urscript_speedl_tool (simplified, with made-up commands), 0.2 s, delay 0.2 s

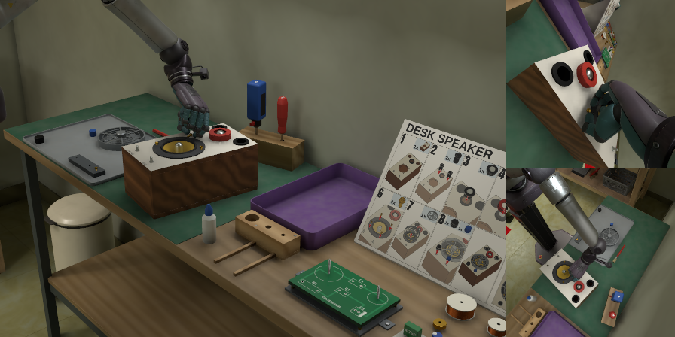R -160 691 1641, -23 92 -30, 73 -4 -68, 6, tips 17 32 107, 18 63 108, 6 44 74, -10 41 66, -22 39 60. Base. Camera 821, 0 43 90, 100 -1 0

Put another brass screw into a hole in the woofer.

speedl(in_tool([0.003, -0.001, 0.008, 0.00, 0.00, 0.00]), a=5)
rq_move(239)
set_thumb([0.000, 0.000, 0.000])
set_index([0.000, 0.000, 0.000])
set_middle([0.000, 0.000, 0.000])
set_ring([0.000, 0.000, 0.000])
set_little([0.000, 0.000, 0.000])
set_base([0.000, 0.000, 0.00])
